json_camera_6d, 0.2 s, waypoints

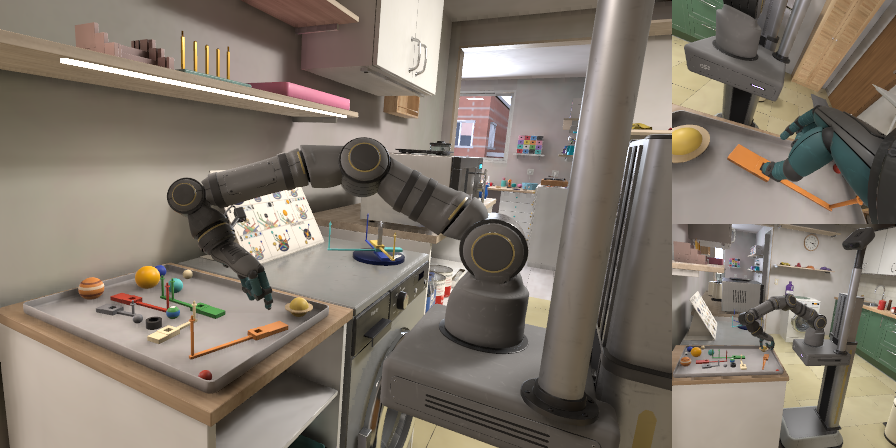R -137 134 725, 21 89 40, 68 16 -72, 26, tips 12 13 104, 13 66 105, 5 37 63. Base. Camera 348, 5 -98 -18
{"arm": {"position": [-0.137, 0.134, 0.725], "rotation": [0.704, -0.425, 0.569, 0.677, 0.160, -0.718], "gripper": 0.026, "thumb": [0.012, 0.013, 0.104], "index": [0.013, 0.066, 0.105], "middle": [0.005, 0.037, 0.063]}, "base": [0.000, 0.000, 0.000]}

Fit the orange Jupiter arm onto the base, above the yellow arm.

{"arm": {"position": [-0.141, 0.151, 0.726], "rotation": [0.684, -0.425, 0.593, 0.702, 0.165, -0.692], "gripper": 0.026, "thumb": [0.012, 0.013, 0.104], "index": [0.013, 0.066, 0.105], "middle": [0.005, 0.037, 0.062]}, "base": [0.000, 0.000, 0.000]}
